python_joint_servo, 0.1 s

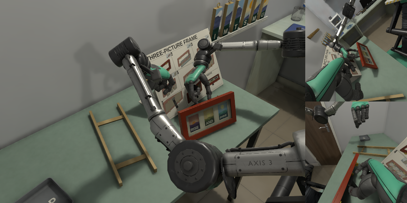R joints 62 23 -68 45 120 -85 -44, 476 -81 114, -65 25 -71, 35 94 0, 29, tips 15 17 124, 15 77 126, 6 44 74, -10 39 65, -22 39 58. L joints 59 28 -38 73 86 -97 -68, 522 134 233, 1 0 -100, 18 98 0, 22, tips 16 -21 106, 17 -72 108, 7 -43 74, -10 -40 66, -22 -39 59. Torso joints 340. Base. Camera 134 622 743, 49 -58 -64, -76 -65 0
right.servo_j([1.086, 0.401, -1.191, 0.777, 2.089, -1.478, -0.772])
right.gripper.move(0.029)
right.move_thumb(0.015, 0.017, 0.124)
right.move_index(0.015, 0.077, 0.126)
right.move_middle(0.006, 0.044, 0.074)
right.move_ring(-0.010, 0.039, 0.065)
right.move_little(-0.022, 0.039, 0.058)
left.servo_j([1.026, 0.489, -0.661, 1.278, 1.495, -1.701, -1.180])
left.gripper.move(0.022)
left.move_thumb(0.016, -0.021, 0.106)
left.move_index(0.017, -0.072, 0.108)
left.move_middle(0.007, -0.043, 0.074)
left.move_ring(-0.010, -0.040, 0.066)
left.move_little(-0.022, -0.039, 0.059)
torso.move(0.340)
base.move(0.000, 0.000, 0.000)

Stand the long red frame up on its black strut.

right.servo_j([1.111, 0.499, -1.176, 0.981, 2.047, -1.420, -0.688])
right.move_thumb(0.015, 0.016, 0.124)
right.move_ring(-0.010, 0.040, 0.065)
right.move_little(-0.021, 0.039, 0.059)
left.servo_j([1.026, 0.489, -0.660, 1.279, 1.495, -1.701, -1.179])
left.move_index(0.016, -0.072, 0.108)
left.move_middle(0.007, -0.044, 0.073)
left.move_ring(-0.010, -0.041, 0.066)
left.move_little(-0.021, -0.039, 0.059)
